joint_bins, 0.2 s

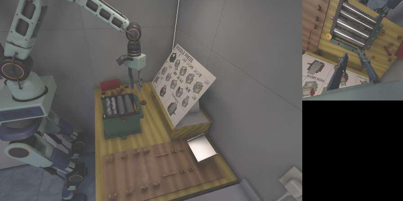R joints -2 29 -13 95 7 57 127, 539 -68 223, 0 0 -100, -64 77 0, 38. Torso joints 387. Base. Camera 403 -780 700, 24 75 -62, 96 -28 4

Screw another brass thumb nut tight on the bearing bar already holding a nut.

126 130 142 128 120 125 86 70 128 128 128 128
